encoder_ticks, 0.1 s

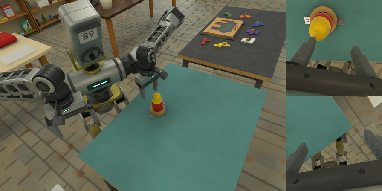R joints 148 31 -115 92 -43 98 -126, 377 -143 257, 0 0 -100, 0 -100 0, 110. L joints -13 132 46 132 138 -81 75, 263 194 151, 0 0 -100, 25 -97 0, 69. Torso joints 237. Base. Camera 830 -73 730, -67 28 -69, 46 88 -10
3727,2406,744,3098,1562,3169,610,110,1904,3545,2570,3554,3614,1128,2899,69,237,0,0,2048

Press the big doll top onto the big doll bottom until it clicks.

3726,2407,743,3099,1561,3168,610,110,1826,3627,2679,3527,3644,1162,2973,69,238,0,0,2048
